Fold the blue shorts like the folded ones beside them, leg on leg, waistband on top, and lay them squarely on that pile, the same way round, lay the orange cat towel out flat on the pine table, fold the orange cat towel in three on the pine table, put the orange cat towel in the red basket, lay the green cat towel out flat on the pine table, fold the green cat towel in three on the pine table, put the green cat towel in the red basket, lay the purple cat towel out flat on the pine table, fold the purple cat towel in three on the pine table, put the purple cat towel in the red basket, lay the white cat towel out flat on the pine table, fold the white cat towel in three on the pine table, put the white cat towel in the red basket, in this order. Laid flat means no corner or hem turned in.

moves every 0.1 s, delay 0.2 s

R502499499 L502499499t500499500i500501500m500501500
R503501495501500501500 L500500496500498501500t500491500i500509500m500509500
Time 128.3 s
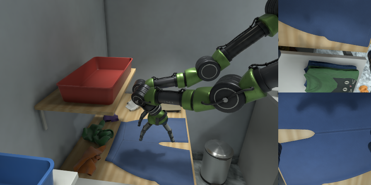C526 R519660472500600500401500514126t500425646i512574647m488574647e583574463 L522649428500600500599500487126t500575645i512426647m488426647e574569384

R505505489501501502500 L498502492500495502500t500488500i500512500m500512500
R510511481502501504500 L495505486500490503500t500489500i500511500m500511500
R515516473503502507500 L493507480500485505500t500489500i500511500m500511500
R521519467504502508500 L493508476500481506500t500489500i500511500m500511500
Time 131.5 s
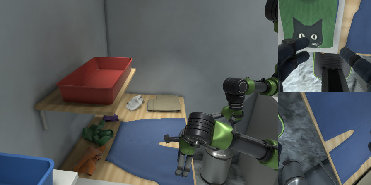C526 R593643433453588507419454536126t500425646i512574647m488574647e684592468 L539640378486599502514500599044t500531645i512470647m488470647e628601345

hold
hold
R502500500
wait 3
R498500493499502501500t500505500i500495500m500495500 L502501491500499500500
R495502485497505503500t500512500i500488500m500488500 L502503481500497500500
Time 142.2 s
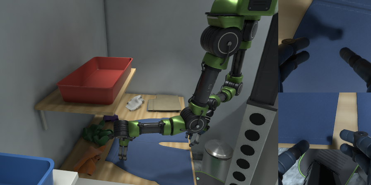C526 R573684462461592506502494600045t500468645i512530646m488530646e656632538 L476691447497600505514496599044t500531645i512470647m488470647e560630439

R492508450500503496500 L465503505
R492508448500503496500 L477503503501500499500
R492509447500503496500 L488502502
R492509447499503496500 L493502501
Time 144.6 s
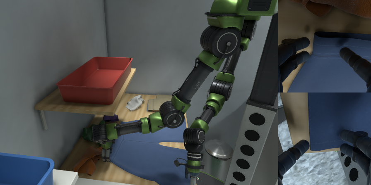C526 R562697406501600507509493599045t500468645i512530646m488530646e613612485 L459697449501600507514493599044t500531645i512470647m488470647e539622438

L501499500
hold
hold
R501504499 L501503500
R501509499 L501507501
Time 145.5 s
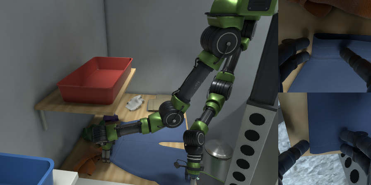C526 R562700406501600507509493599045t500468645i512530646m488530646e613611483 L459700449501600507514493599044t500531645i512470647m488470647e539621438

R502505500 L501503500
R502502500 L501503499
Rt500498500
L501502500
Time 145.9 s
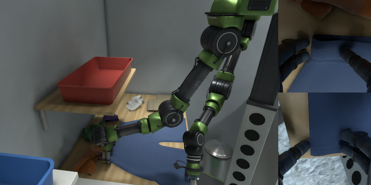C526 R562701406501600505509495599043t500470645i512530646m488530646e612610483 L459702450501600507514493599044t500531645i512470646m488470646e538621438

Rt500497500
Li500498500m500498500
L501502500m500498501
Li500498501
Rt500496501 Li500497501m500497501
hold
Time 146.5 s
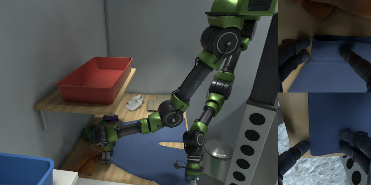C526 R562701406501600505509495599044t500469646i512530646m488530646e612610483 L459702450501600506514494599044t500531645i512471646m488471646e538621438

R502501500501500500500 L501502500500500500500
R502501503499500500500t500497500 L501502500497500500500
R502502504498500500500 L501502500495500501500i500496501m500496501
R502503504
R501503503499500500500t500501500
R502504502t500502500 Li500497501m500497501
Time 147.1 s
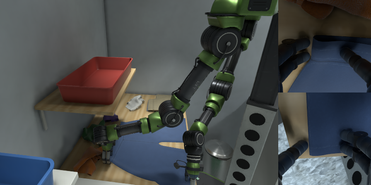C526 R562702406501600503509497600047t500466646i512530646m488530646e613612484 L459702449500600503514497599045t500532645i512470646m488470646e538621438

hold
Rt500503499 Lt500500501
Li500499501
Lm500499501
Rt500502500 Li500499500
Lt500499500
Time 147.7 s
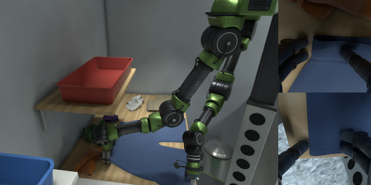C526 R562702406501600502509498600045t500468645i512530646m488530646e613612485 L459702450500600502514498599047t500532646i512468647m488468647e538621439

Li500499500
Ri500501501m500501501 Li500501500m500500499
Rt500501501
Lm500501500
Rt500503501i500498501m500498501 Lt500497500i500504499m500503500
R502503503t500506500i500495500m500495500 Lt500495500i500506499m500505500
Lm500505500
Rt500506500i500494500m500494500 L501502500t500495500i500505500m500505500
Rt500506500i500494500m500494500 Lt500499500i500505500m500505500
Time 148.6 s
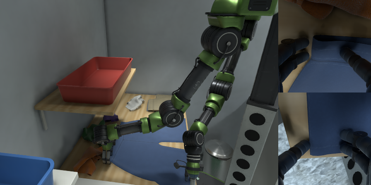C526 R562702406501600502509498600042t500470646i512530647m488530647e613612485 L459702450500600502514498599044t500531646i512470647m488470647e538621439

Rt500506500 Lm500505500
Rt500506500i500494500m500494500 Li500505500m500505500
R502503501t500506500i500494500m500494500 Li500504500m500506500
Rt500506500i500494500m500494500 Li500504500m500506500
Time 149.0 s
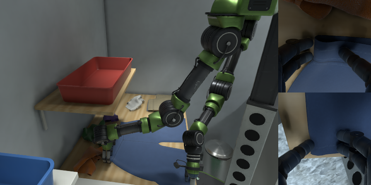C526 R562702407501600503509497600031t500477646i512525647m488525647e613612485 L459702450500600503514497599037t500530646i512476646m488476647e538621439

R502502501t500506500i500494500m500494500 Li500505500m500506500
Rt500506500i500494500m500494500 Lm500506500
Rt500506499i500493499m500494499 Li500504500m500506500
R502503501t500506499i500493499m500493499 Li500505500m500506500
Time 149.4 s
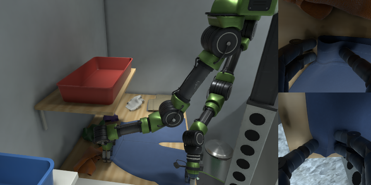C526 R562702407501600503509497600020t500483646i512521647m488521647e613612485 L459702450500600503514498599032t500530646i512481646m488481647e538621438

Rt500506499i500493499 Lm500506499
Rt500505500m500494500 Li500505500m500506499
Rt500505500i500495500m500495500 Li500505500m500506500
Rt500505500i500495500m500495500 Li500505500m500506500
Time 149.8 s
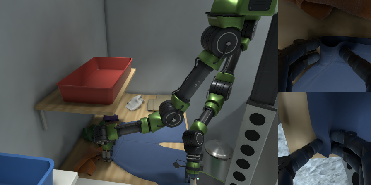C526 R562702407501600503509497600009t500490645i512516647m488516647e613612485 L459702450500600502514498599027t500530646i512486647m488487647e538621438

Rt500506500i500494500m500499500 Li500505500m500506500
R502503500t500507499i500499499 Li500505500m500507499
Rt500512494i500490496m500490496 Li500505500m500507499
Rt500523485i500479491m500479491 Li500505500m500506500
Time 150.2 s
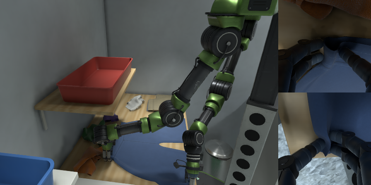C526 R562701407501600503509497600004t500493647i512515648m488515647e613612485 L459702450500600503514498599021t500530646i512491647m488493647e538621438

R502502501t500531477i500471486m500471486 Li500505500m500504500
Lm500501500
R502502501 Lt500488497i500508496m500509495
Lt500475492i500516491m500518490
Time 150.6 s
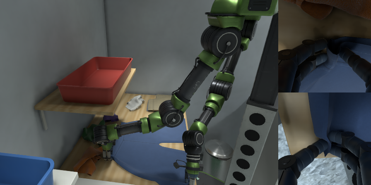C526 R562702407501600503509497600000t500497645i512513646m488513646e613612485 L459702450500600503514497599016t500530646i512496647m488498647e538621438

Lt500465484i500523485m500525484
R502503501 Lt500472486i500519488m500521487
Lt500475488
L501501500m500519488
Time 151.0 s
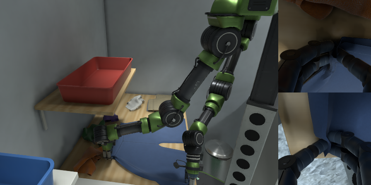C526 R562702407501600503509497600000t500497645i512513646m488512646e613612485 L459702450500600502514498599000t500519643i512505643m488504644e538621439

hold
L501502500
hold
R502502501
L501502500
hold
R502503501
hold
hold
hold
hold
hold
R502502501
hold
hold
R502503501
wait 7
R502497501500500504500 L501500500502500500500
R502490503501500508500 L501497501504500500500
R503479506501501513500 L502491502508500499500
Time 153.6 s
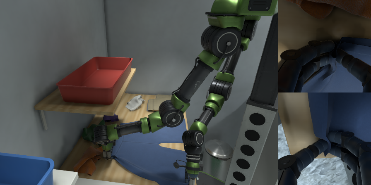C526 R562702407501600503509497600000t500497645i512513646m488512646e613612485 L459702450500600502514498599000t500518642i512505643m488505644e538621439

R503470511501502517500 L502486505510499499500
R504466517501502518500 L502483508512499499500
R504466522501502516500 L503483512512500500500
R504469526500502514500 L503484514511500500500
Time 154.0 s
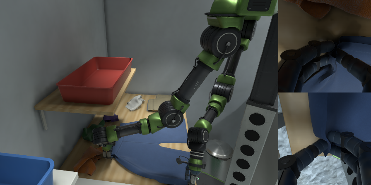C526 R562696408488599504510497599000t500496645i512512646m488512646e620619491 L459700450501600510514490599000t500518642i512505643m488505643e538621437

R504472529500502512500 L503486515510500500500
R504475531500502510500 L504488516509500500500
R504477532500502508500 L504488518508500500500
R505479534499501507500 L504489519507500500500
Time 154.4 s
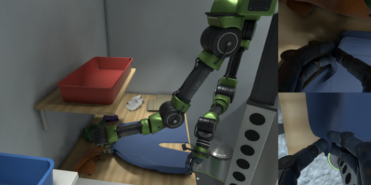C526 R562684418470595504513500599000t500496645i512512646m488512646e632627505 L459694456501597524514476596000t500518642i512505643m488505643e539622437

R505481535499501507500 L504489520507500500500
R506482536499501507500 L504490520506500500500
R506484536499501506500 L504491520506500500500
R506485537499501505500 L504492521505500500500
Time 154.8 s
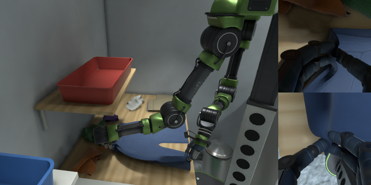C526 R563677429462592503514503599000t500497645i512512646m488512646e639631516 L460691462501595532514468594000t500517642i512505643m488505643e541623438

R506487538499501505500 L505493521504500500500
R507488539499501504500 L505493521503500501500
R507489539499501504500 L505493522503500501500
R507490539498501503500 L505493522503501501500
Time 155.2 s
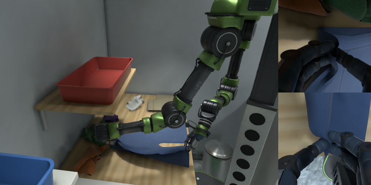C526 R564673440457590502515505599000t500497645i512512646m488512646e644632524 L461689469501593537514463592000t500517642i512505643m488505643e542623439

R507491538498500503500 L504494522
R507492539498500503500 L504494522502500501500
R506493539498500503500 L504495522
R507494539498501502500 L505496523
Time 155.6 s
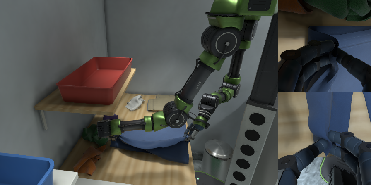C526 R566669454454589500515508599000t500497645i512512646m488512646e652632534 L462687476501592540515461591000t500517642i512505643m488505643e544624441

R507495539498501502500 L505496523
R508497540498500502500 L505496523500500501500
R507498540498500502500 L504496523
R507499540497500501500 L504497523499500502500
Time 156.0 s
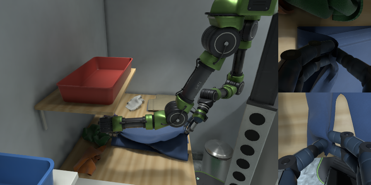C526 R568667467451587498515511598000t500497645i512512646m488512646e662631542 L464685484500592540515460591000t500517642i512505643m488505643e546625443

R507499539497500501500 L505498523498500502500
R508500539497500500500 L505498523497500502500
R508500539497500500500 L505498523497499501500
R508501540497500500500 L504499523497499501500
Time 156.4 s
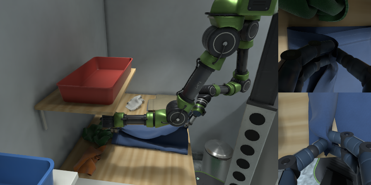C526 R570667481450587494515515598000t500497645i512512646m488512646e674628546 L465685492499592539516462591000t500517642i512505643m488505643e547625446

R507502540497500500500 L504499523496499502500
R508504539497500500500 L504500523495500502500
R508506539497500499500 L504500523495500502500
R508507538496500499500 L504501522494500502500
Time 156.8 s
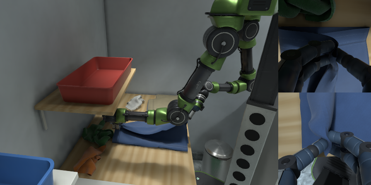C526 R572667494451586491515519597000t500497645i512512646m488512646e685625541 L466685500497594535515466593000t500517642i512505643m488505643e548626449

R507508538496500498500 L504501522493499502500
R507509538496500498500 L505502523492499502500
R507510538495500497500 L504503523491499503500
R508512538495500497500 L504503523490499503500
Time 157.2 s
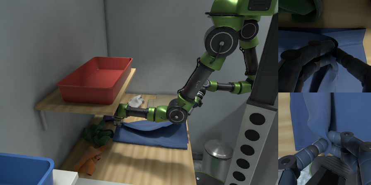C526 R574669508452587487515523596000t500497645i512512646m488512646e690623529 L467685507495596528516473595000t500517642i512505643m488505643e549626452

R508514537495500496500 L504504522489499503500
R508516536495500495500 L504505522488498503500
R507517535494499494500 L505506521486498504500
R507520533493499493500 L504507521484498504500
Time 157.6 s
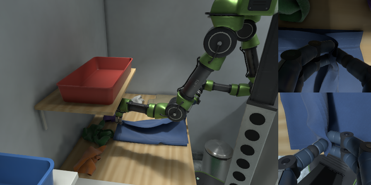C526 R576673521455587481515528595000t500497645i512512646m488512646e685624517 L468687515492598517515485598000t500517642i512505643m488505643e549625456

R507522532493500493500 L504508520482498504500
R507524528492500491500 L504510518481498504500i500517489
R506525524492500490500 L503510516480498505500
R505524519492500489500 L503510512479497505500
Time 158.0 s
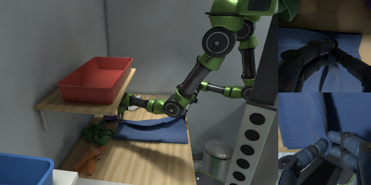C526 R578680532461588474517535592000t500497645i512512646m488512646e673627513 L469690522489599498513503599000t500517642i512505643m488505643e547623463

R505524514492500489500 L502509510480497505500
R504522510493500489500 L502508507481497504500
R503520506494500489500 L502508505483498504500
R502515503495500491500 L502506503486499503500
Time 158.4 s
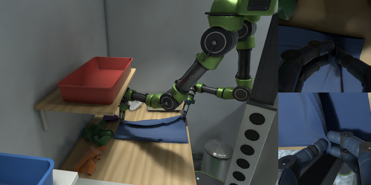C526 R580689539472589465521542588000t500497645i512512646m488511646e663630518 L469694526484595474509528596000t500517642i512505643m488505643e544619472

R502511501496500493500 L501504501490499503500
R502506500
R501502500 L501500500
hold
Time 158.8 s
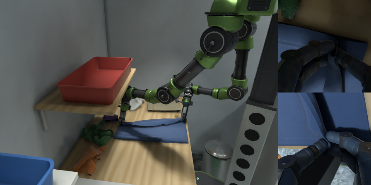C526 R581695541482589458527545585000t500497645i512511646m488511646e657632523 L470696527482588456506545589000t500517642i512505643m488505643e540614480

hold
hold
hold
hold
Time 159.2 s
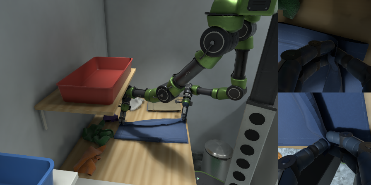C526 R581696541483589458527545585000t500497645i512511646m488511646e657632523 L470696527481588456505546589000t500517642i512505643m488505643e540613481

R500500499 L500500498
hold
L500500498499500500500
L501500499
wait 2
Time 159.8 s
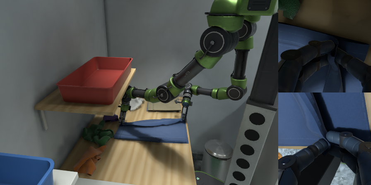C526 R581696541483589458527545585000t500497644i512511646m488511646e657632523 L470697527481587455505546588000t500517642i512505643m488505643e540613481

hold
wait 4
R501500499501500500500 L500499499502500499500
R501500500503500500500t500523484i500481490m500480490 L500499499503501498500t500481492i500511493m500512492
R501500500505500499500t500502495i500496497m500495497 L500499500505501498500t500493499i500492501m500493500
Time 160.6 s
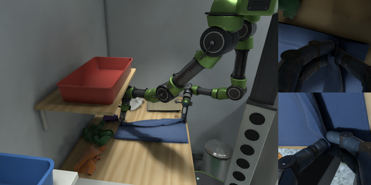C526 R581696541483589458527545585000t500497644i512511646m488511646e657632523 L470697527481587455505547588000t500517642i512505643m488505643e540613481

R501500501506499499500t500482500i500511500m500510500 L501499500506501498500t500506503i500475504m500477503
R500501501507499499500t500478501i500515501m500515501 L501500500507501497500t500510503i500474503m500476502
R500501503507499499500t500477502i500517502m500518502 L501500501508501497500t500513504i500474503m500473502
R501501504507500499500t500488501i500508501m500509501 L501500503508501497500t500507502i500487501m500485501
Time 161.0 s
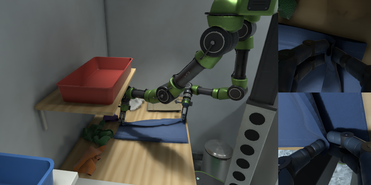C526 R581696541484592464527539588016t500484644i512517646m488517646e658631522 L470697527483591461508540591015t500520644i512487646m488489645e540614479

R501501506507500498500t500497500 L501500505508501497500t500502501m500493501
R502501508507500498500t500501500 L501500507508501497500i500499500
R502502511507499498500m500499500 L502501509508501498500
R503502512506499499500 L503501512507501498500
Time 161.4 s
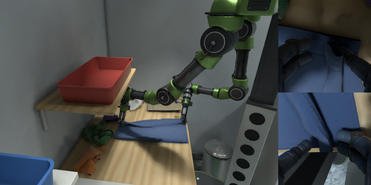C526 R581697543486594470527532591036t500473645i512526647m488526647e659631522 L470697529486594469510532594035t500527646i512474647m488475647e540615477

R503501514506500499500 L503501513507501498500
R503500514506500499500 L503500514506500498500
R502500514506500499500 L503499514506500499500
R503500514506499499500 L503499514506501499500
